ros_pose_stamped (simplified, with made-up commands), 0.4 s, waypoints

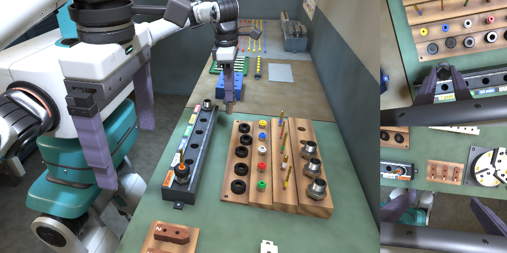R 307 -256 328, 0 0 -100, 0 -100 0, 128. L 403 246 169, 11 0 -99, 0 -100 0, 31. Base. Camera 479 -535 581, -22 79 -57, 97 25 -2
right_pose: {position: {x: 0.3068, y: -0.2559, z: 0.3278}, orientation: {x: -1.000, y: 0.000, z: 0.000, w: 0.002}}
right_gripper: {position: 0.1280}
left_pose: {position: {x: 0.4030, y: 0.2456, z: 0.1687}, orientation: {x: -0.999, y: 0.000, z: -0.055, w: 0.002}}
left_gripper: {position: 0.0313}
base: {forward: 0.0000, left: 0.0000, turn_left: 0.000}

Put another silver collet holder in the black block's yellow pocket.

right_pose: {position: {x: 0.3065, y: -0.2561, z: 0.3276}, orientation: {x: -1.000, y: 0.000, z: 0.000, w: 0.001}}
left_pose: {position: {x: 0.3124, y: 0.2569, z: 0.1390}, orientation: {x: -0.999, y: 0.000, z: -0.049, w: 0.000}}
left_gripper: {position: 0.0213}
